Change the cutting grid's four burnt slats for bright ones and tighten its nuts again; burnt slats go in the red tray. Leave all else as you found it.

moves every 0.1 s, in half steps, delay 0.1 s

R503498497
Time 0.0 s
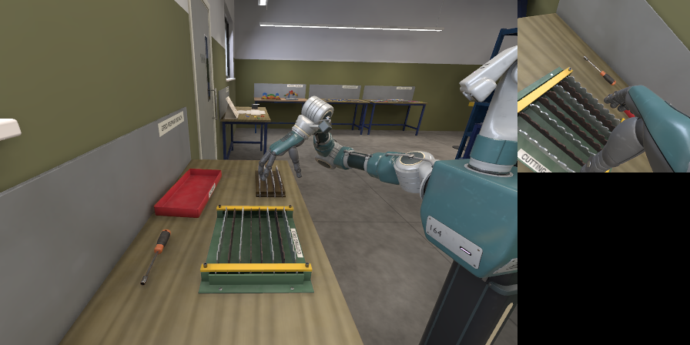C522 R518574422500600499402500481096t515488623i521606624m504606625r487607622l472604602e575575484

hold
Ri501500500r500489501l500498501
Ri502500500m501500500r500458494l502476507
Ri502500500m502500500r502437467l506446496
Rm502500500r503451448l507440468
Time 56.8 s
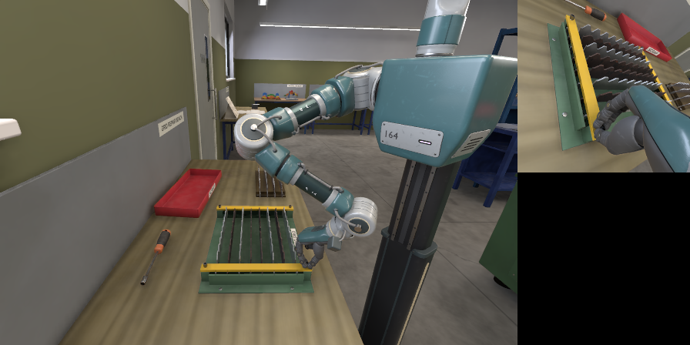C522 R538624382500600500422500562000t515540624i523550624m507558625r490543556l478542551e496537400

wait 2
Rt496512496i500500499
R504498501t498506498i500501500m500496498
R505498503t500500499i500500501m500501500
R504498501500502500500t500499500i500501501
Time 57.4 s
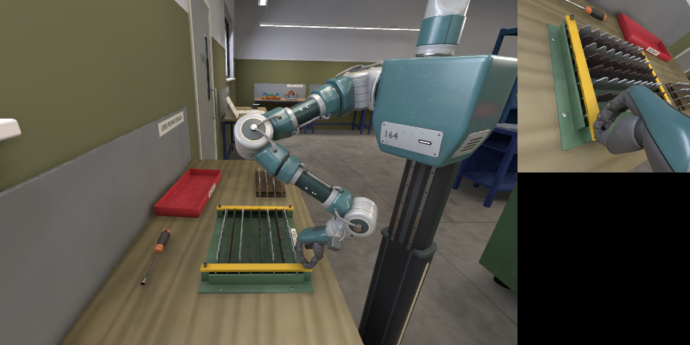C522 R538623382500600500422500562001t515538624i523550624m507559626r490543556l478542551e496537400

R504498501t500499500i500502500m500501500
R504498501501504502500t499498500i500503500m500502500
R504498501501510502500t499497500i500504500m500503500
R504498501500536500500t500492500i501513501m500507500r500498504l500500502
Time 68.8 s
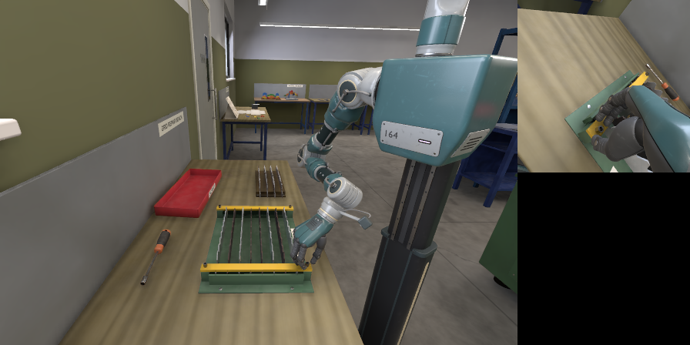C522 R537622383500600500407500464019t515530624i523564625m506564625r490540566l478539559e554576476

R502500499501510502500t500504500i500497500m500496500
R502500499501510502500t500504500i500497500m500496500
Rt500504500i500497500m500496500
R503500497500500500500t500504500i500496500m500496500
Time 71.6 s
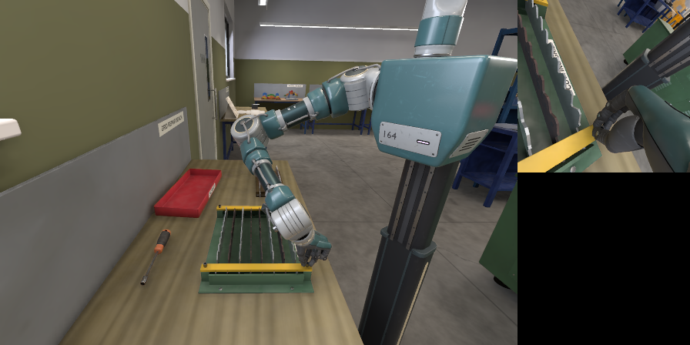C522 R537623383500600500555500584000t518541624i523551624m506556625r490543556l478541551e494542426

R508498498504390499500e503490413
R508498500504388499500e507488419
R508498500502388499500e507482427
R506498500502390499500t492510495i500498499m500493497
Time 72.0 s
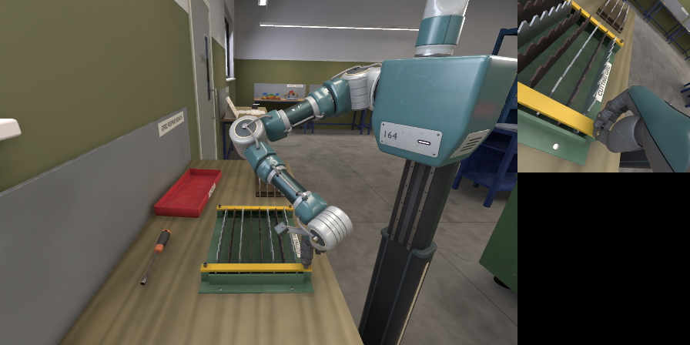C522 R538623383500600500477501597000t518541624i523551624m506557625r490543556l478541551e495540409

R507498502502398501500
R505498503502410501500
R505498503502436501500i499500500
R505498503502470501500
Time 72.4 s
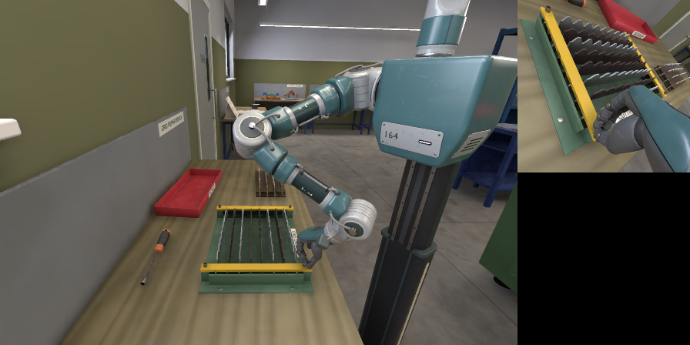C522 R538623383500600500424500565000t515539624i523550624m506557625r490543556l478541551e496535399

hold
hold
R502498501t497508497m500495498
R502498501500502500500t499503499m500498499
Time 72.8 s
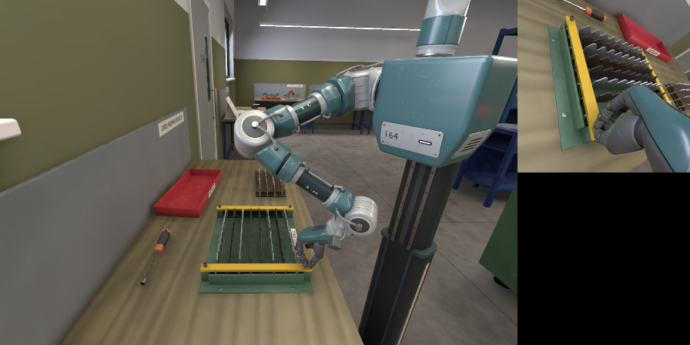C522 R538623383500600500421500562000t515539624i522550624m506557625r490543556l478541551e497535398

R504496501t500499500i500501500m500501500
R504496501500502500500t500499500i500502500m500501500
R504498499500504500500t500498500i500503500m500502500
R504498501501510502500t500498499i500503500m500502499
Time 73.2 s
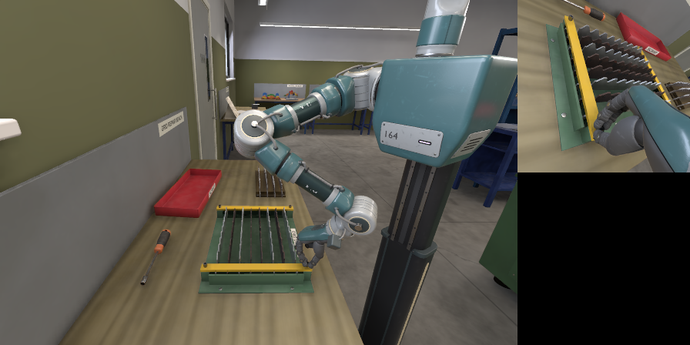C522 R538623383500600500423500564004t515537624i522552624m506560626r490543556l478541551e496535398

R504498501501536502500t500494500i500509501m500506500r500499502l500499502
R502500499500566500500t500493500i501513501m500506500r500498504l500499503
R502502499498590501500i501513501m500503500r500499503
R502500499498604501500i501505501r500499506l501499506
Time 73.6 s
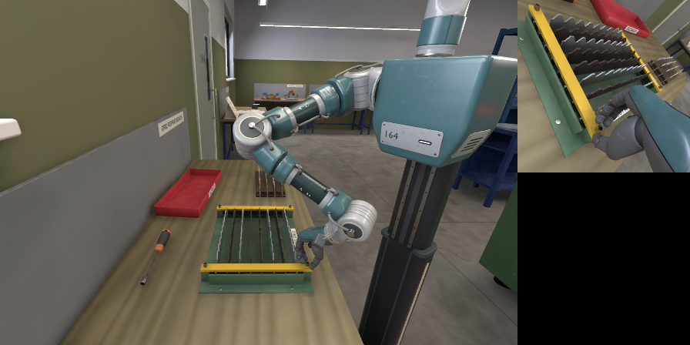C522 R538623383500600500458500591019t515530624i523565625m506565625r490541559l478540554e495539405

R502500499498608501500
R500500500498608501500i500498500r500500503
R500500500498606501500r500500502
R502500499498606501500r500500502l500500501
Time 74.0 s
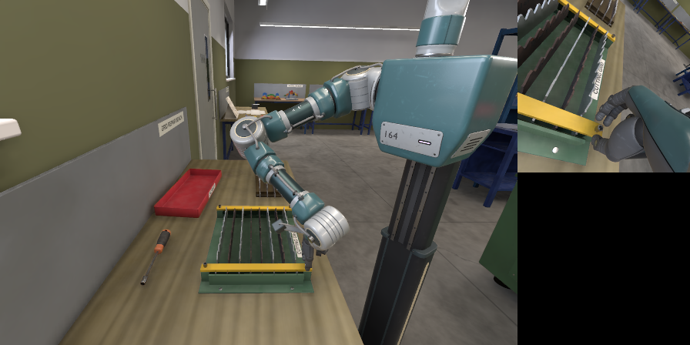C522 R538623383500600501546499589020t515529624i524565625m506565625r490541564l479540559e494543421

R502500501498608501500e500504592
R502500501496608501500
R502498499496608501500
R504498501498606501500r500499501
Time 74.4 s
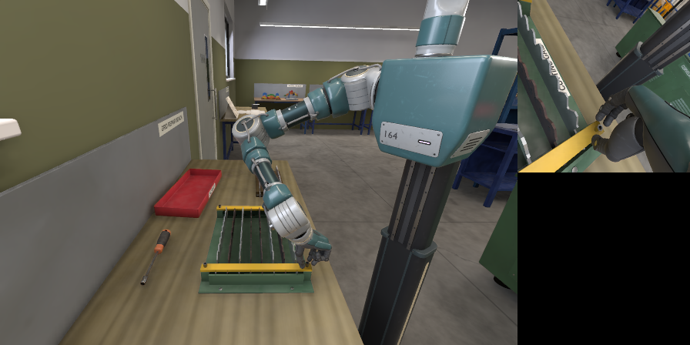C522 R537622383500600500593500537020t515529624i524565625m506565625r490541566l478539559e495544442

R504500501499606502500e522488602
R504500499499608502500
R504500499496608501500
R506500498496604501500
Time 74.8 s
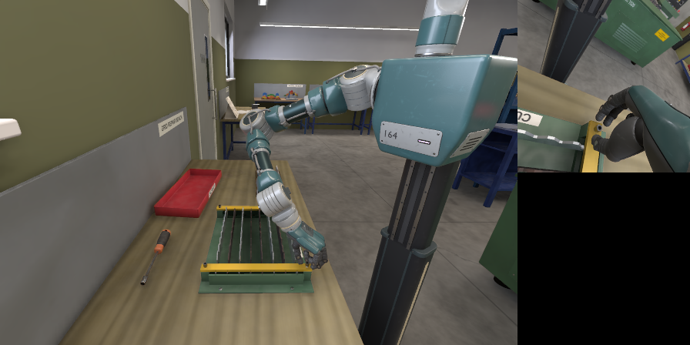C522 R537622383500600501586500449020t515529624i524565625m506565625r490540566l478540559e502541463

R506500498497596503500
R506498498499586502500
R508498498499580502500
R508500498499576502500
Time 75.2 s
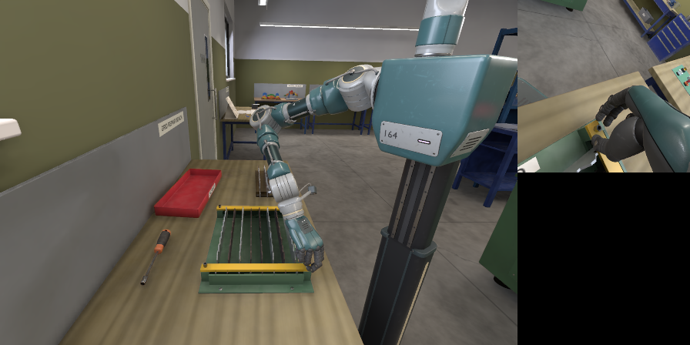C522 R537622383500600501544501410020t515529624i524565625m506565625r490540566l478540559e510541476

R508500498499578502500
R508500498499580502500
R508500498499588502500
R505500496499598502500
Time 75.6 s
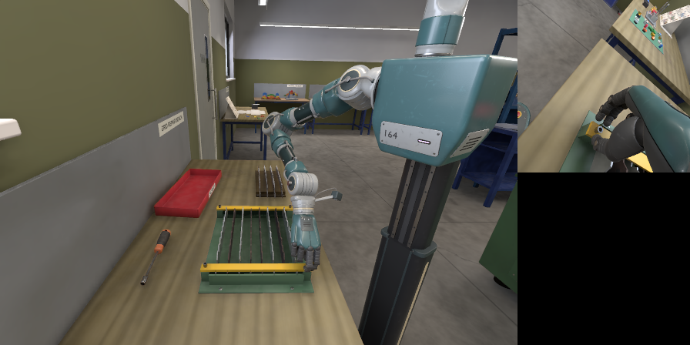C522 R537622383501600501484501401020t515529624i524565625m506565625r490540566l478540559e523550484

R503498495497604505500
R501498496499602504500
R503498497499594504500
R503500497501586504500e581576455
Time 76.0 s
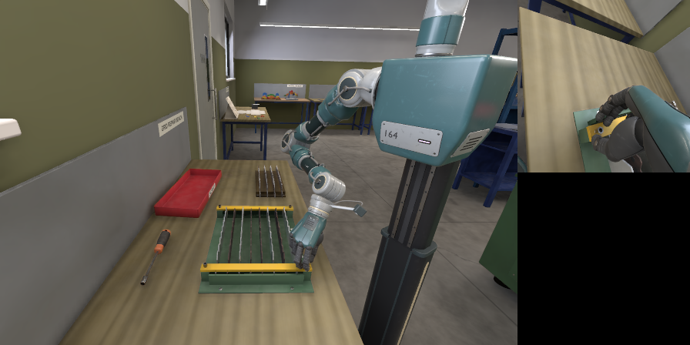C522 R537622383501600500417500445020t515529624i524565625m506565625r490540566l478540559e543568481

R504500499501562502500
R503498497501530502500
hold
hold
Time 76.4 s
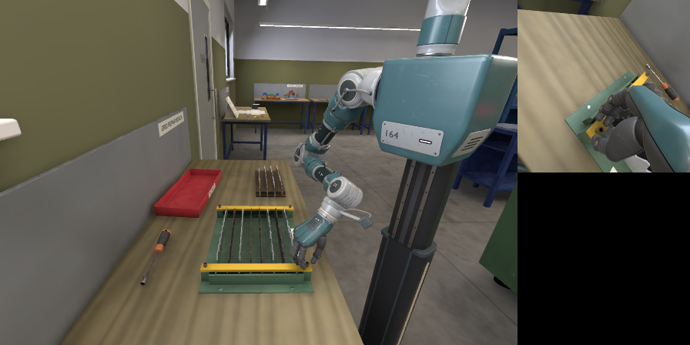C522 R537622383500600500407500463020t515529624i524565625m506565625r490540566l478540559e550575475

hold
R502500499500522500500t500503500i500496500m500495500
R502502499500546500500
R504502499501556502500t500503500i500496500m500495500
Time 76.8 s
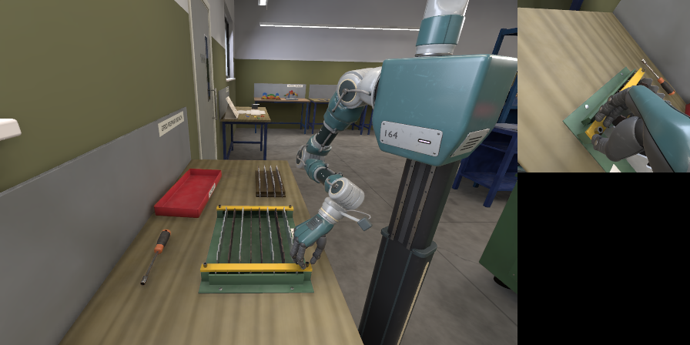C522 R536622383500600500402500479015t515532624i524562625m506561625r490540566l478540559e555579472

R504500499501554502500t500503500i500495500m500495500
R502500499501534502500m500495500e525520472
R502500499500510500500t499503500i500495500m500495500
R500500500500498500500t499503501i500495500m500500499
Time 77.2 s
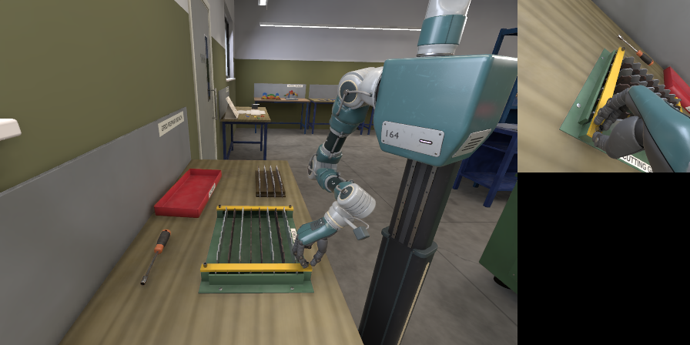C522 R537622384500600500400500505007t515535624i524557625m506556626r490540566l478540559e562583465

R501500498500488500500t500503500i500495500
R503500497502458499500t500504500i500497500m500502500
R501500498502424499500t500503499m500499500
R500500500501402498500t501507498i499496498m500496499r500501498l501500499e400422578
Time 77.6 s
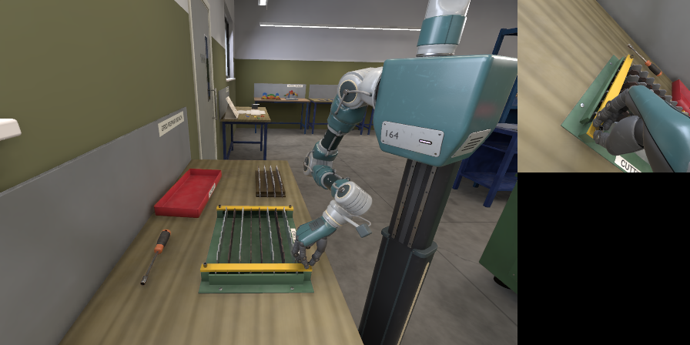C522 R537622383500600501406500466003t515537624i524553626m506557625r490540566l478540559e554578473

R500500500501394498500t501512495i498494497m500493497r500500497l501500497
R500498500499392498500t500514495m500493497r500500497
R499498498499392498500r500500497l501500497
R497498497499396498500t498512496r500500497e402406514
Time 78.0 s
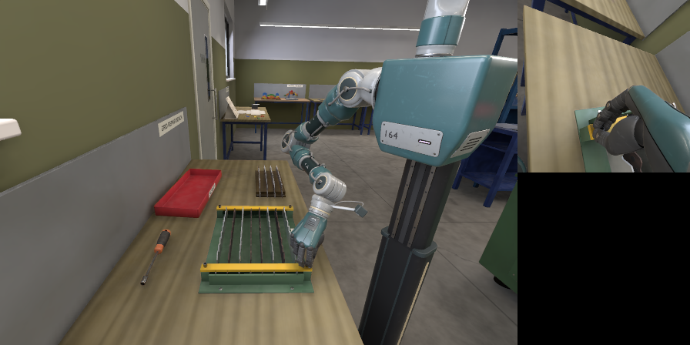C522 R538622383500600501460501408000t517539624i523550624m506556625r490540562l479540556e533559484

R497498497499400498500m499493497r500500497l500500498
R497498497499406498500i500498500r500500497l500500498
R496498495499414498500
R496498495499418498500t497513495r500501497l500501498
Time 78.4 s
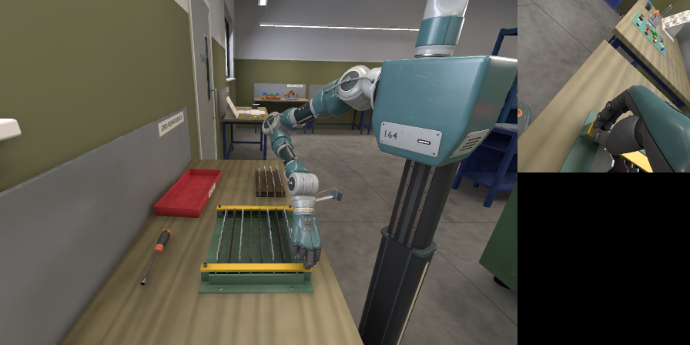C522 R538622383500600501520501402000t518539624i523550625m506555625r490540560l479540554e516545481

R498498494499420498500
R498498492499418498500
R498498492499414498500t495512495i499499499r500501499l500501499
R500498492499408498500
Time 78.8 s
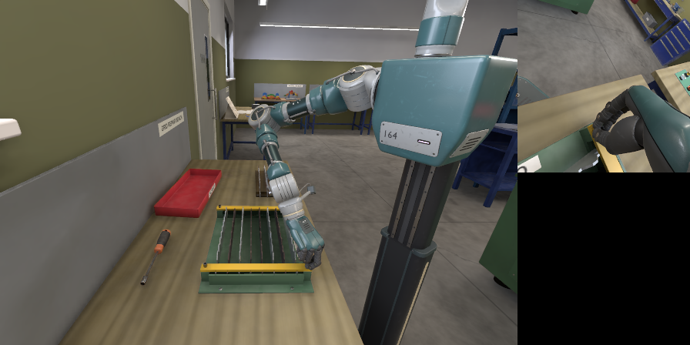C522 R538623384500600501578500438000t518539624i523551625m506555625r490541557l478541552e504539470

R502498491500400500500
R502498491502392499500t494512495r499501499l500500499
R503498491501390498500e467508395
R504496493501390498500e472504391
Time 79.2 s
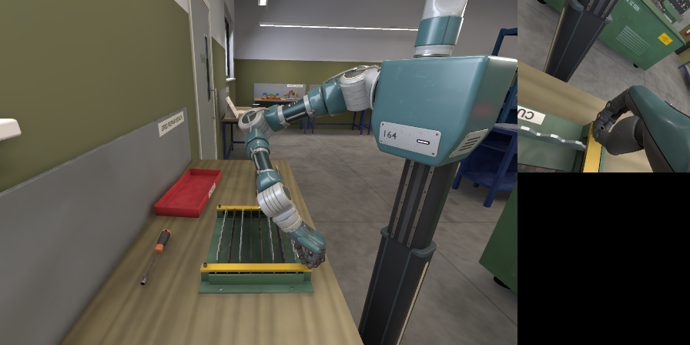C522 R537623384500600500600500501000t517539624i523551624m505555625r490542556l478541551e496541451

R506496492502388499500
R508498493502388499500
R509498495502390499500e492498396
R509498495502390499500t494512495r500501499e498492401
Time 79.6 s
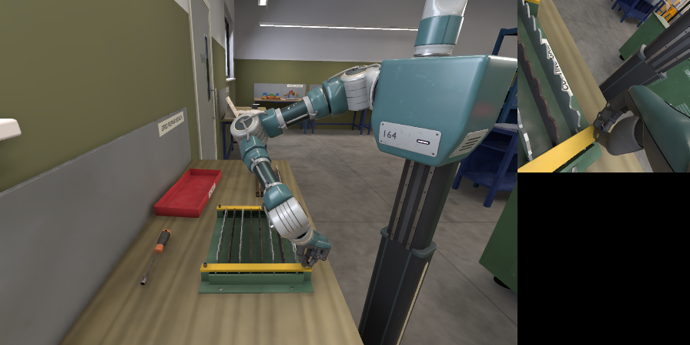C522 R537623383500600500568500574000t516539624i523552625m505556625r490542556l478541551e493541429

R510498497502388499500e503490405
R508498498502390499500
R506498500504390501500t500511497
R506498500504396501500
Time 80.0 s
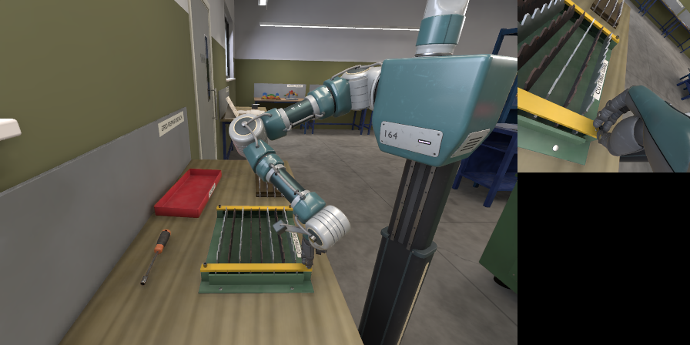C522 R538623383500600500493500600000t510540623i524553625m505555625r490543556l478541551e494539411

R504498501502406499500
R504498501502434499500t502511496i499495498m500493496
R504498501502468501500
hold
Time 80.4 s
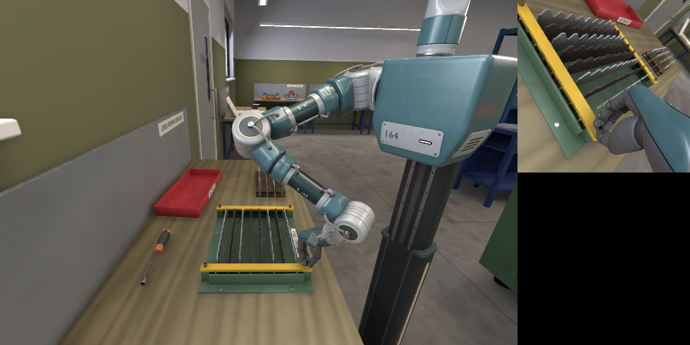C522 R538623383500600500447500585000t511540624i524553625m506554624r490543556l478541551e496537402

hold
R502498499t502509497i499496499m500495498
Rt501503499i500499499m500498499
R502498499500502500500t500499500i500501500m500501500
Ri500502500m500501500
R501498498501504502500t500499500i500502500m500502500
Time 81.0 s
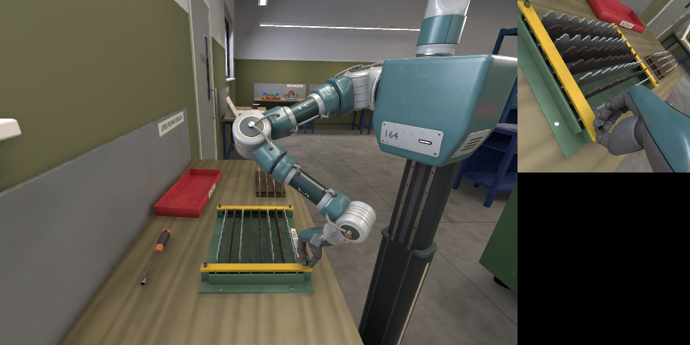C522 R538623383501600500447500585002t512538624i524553625m506555625r490543556l478541551e496537403

R501498498501510502500t500498500i500503500m500503500
R504500499498538501500t501495500i500507500m500506500r500499501l500499501
R502500499498568501500t502492500i500509500m500509500r500499502
R502500499498590501500t503494500m500506500r500500505l500499504
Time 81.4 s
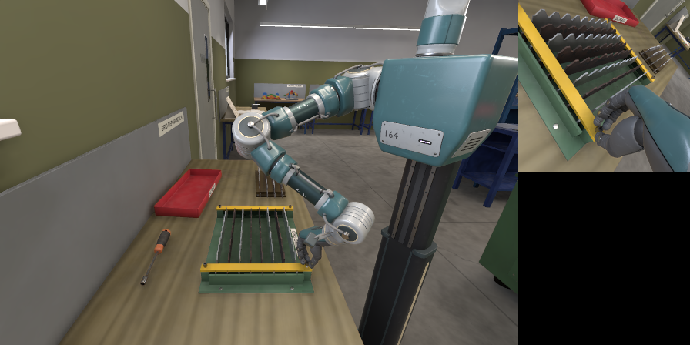C522 R538623383500600500473500596014t512532624i524561625m506562625r490542557l478541551e495539407

R502500499498602501500r500499504l501499503
R502500501498596501500m501500501r500499507l501499506e491508567
R502498501498578501500
R502498499500546500500i499501500r500499504l501500504
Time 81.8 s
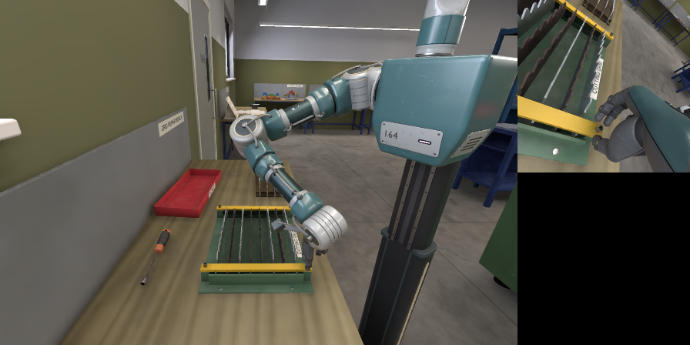C522 R538623383500600500535500594020t514529624i524564625m506565625r490541563l478539557e493541421

R504500499500516500500r500500502
R503500497r500500501
hold
hold
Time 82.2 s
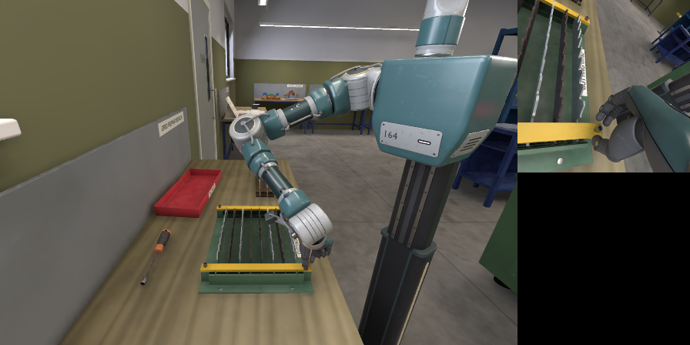C522 R538622383500600501547500588020t514529624i523565625m507565626r490540566l479539559e493541422

hold
R501500504
hold
hold
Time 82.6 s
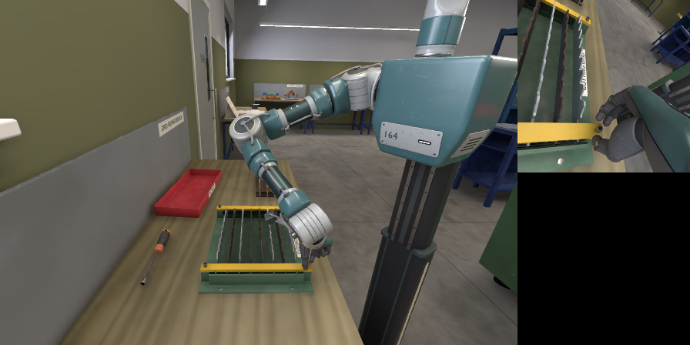C522 R538623383500600500547500588020t514529624i523565625m507565626r490541566l479539559e493541423

hold
R504500499500490500500t501504501i500497501m500494500
R504500499500482500500
R504500499500478500500t500504500i500495500m500494500
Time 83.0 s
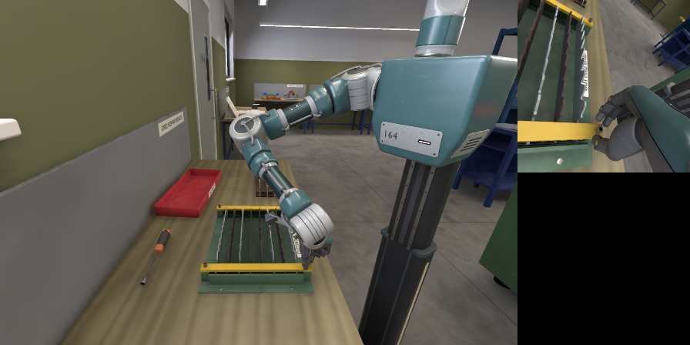C522 R538623383500600500539500592013t515532625i523563626m507559626r490541566l479539559e493541421

R502500499500480500500t500505500i500493500m500494500
R502500501500486500500t500505500i500494500m500494500
Rt500505500i500494500m500494500
R504500499500496500500t500500499i500493499m500500499
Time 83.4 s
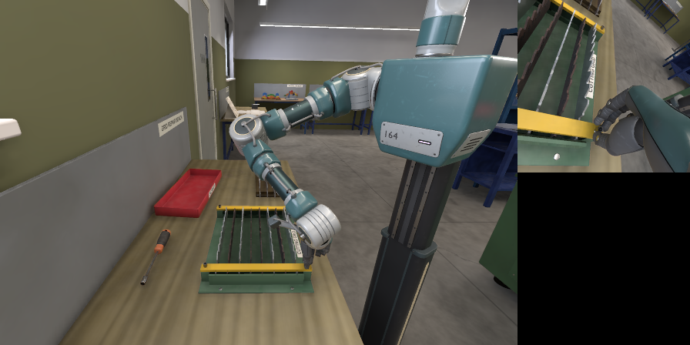C522 R538623383500600500531500595005t515535625i524556626m507554626r490541566l479539559e493541419

R502500499500492500500t500505498i500497499m499497498
R502500499500470500500t501511497i499497498m499495497r500500498l500500498
R504498499502444499500t501512496m499494497r500500497
R504498499502424501500t501511497m500495498r500500497l501500497
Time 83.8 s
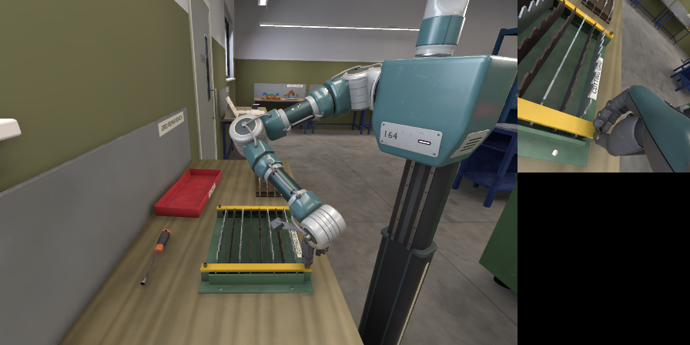C522 R538623383501600500509500600001t516537624i523554625m506553625r490540564l479539558e494540415

R504498501502414501500t500511496i499496498r500500497e505480440
R502498501502418501500r500500497l501501498
R502498501502432499500t499512496i499495498m500495498r500500497l500500498
R502498501500460500500t499513495i499494498r500500497l500500498
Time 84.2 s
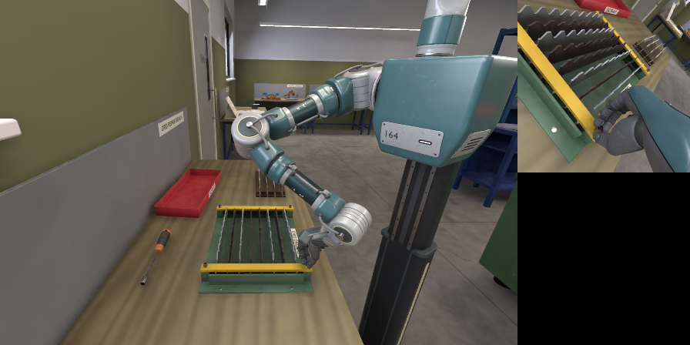C522 R538623383500600500452500588001t516537624i524554625m506552625r490540561l479540555e495537403

Rt499512496i499495498l500500498
Rt499513495i498494498r500501497l500501498
Rt499514495l500501498
Rt499511496i499496498m499496498
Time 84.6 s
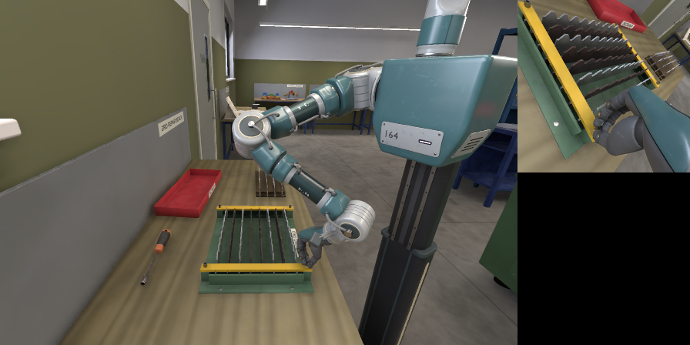C522 R538623383500600500446500584001t516537624i523554625m507552625r490541557l478541552e495537402

Rt500504499i500498499m500499499r500499501l500500501
R502498499t500499500i501500500m500501500
Rt500499500i500501500m500502500
R502498499500504500500t500499500i500502500m500502500l500499500
R501498498500506500500t500498500i500503500m500503500
